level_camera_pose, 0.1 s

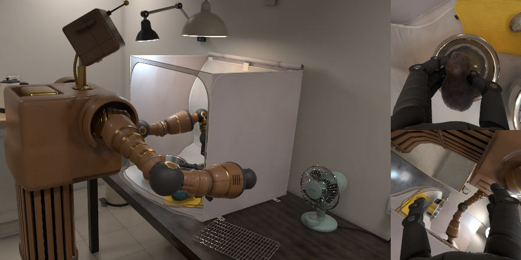R 10 575 1271, -83 32 45, -47 -83 -29, 126, tips 0 -75 145, 23 74 147, 0 74 147, -23 74 147. L 135 661 1794, 33 88 -36, -94 26 -23, 20, tips 0 20 144, 23 -18 146, 0 -18 146, -23 -19 146. Camera 816, 2 28 96, 100 -6 0
R502644568417532545453417471126t500500500i500500500m500500500r500500500 L534665698533588464406526477020t500500500i500500500m500500500r500500500

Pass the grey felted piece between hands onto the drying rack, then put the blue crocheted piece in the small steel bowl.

R499645568414524545457419460126 L534665699533588464406526477006t500493498i500503499m500503499r500504499
